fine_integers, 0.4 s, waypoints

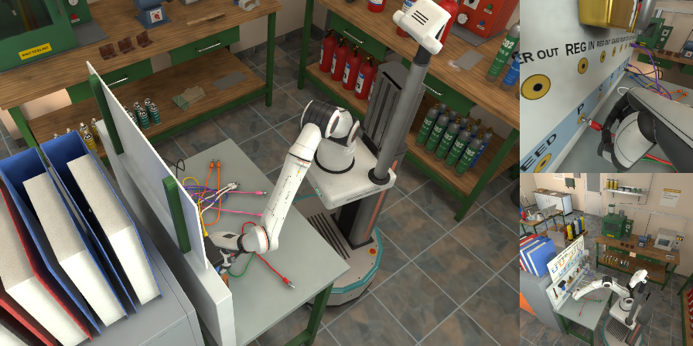R 704 256 49, 41 15 -90, 35 -94 1, 0, tips 24 55 154, 27 73 156, 9 64 89, -14 61 79, -31 59 72. Base. Camera 831 953 1409, -26 -58 -77, -92 39 1
70389,25569,4863,-29451,-5412,-6753,0,2432,5545,15369,2710,7277,15633,948,6434,8901,-1419,6112,7936,-3120,5930,7215,0,0,0

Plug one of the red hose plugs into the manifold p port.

70703,25707,4946,-29442,-5415,-6773,20,2610,6911,14681,2965,5910,14764,945,6440,8900,-1440,6152,7901,-3043,5892,7211,12,6,1
